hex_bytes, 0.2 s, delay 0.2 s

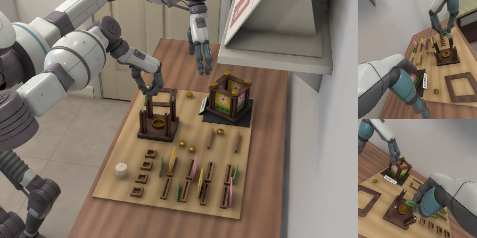R -97 930 1322, 6 100 1, 98 -6 -19, 0, tips 21 45 153, 33 64 154, 9 65 154. L 70 948 1538, -1 100 -1, -28 1 96, 119, tips 21 14 152, 30 -130 154, 6 -130 154. Base. Camera 1114, 0 62 78, 100 0 0

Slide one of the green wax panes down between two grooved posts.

80A7EE825800800800FFF7F37B681A7FF81880E80981680F800800800800800800000800800800800800800800800800800800800
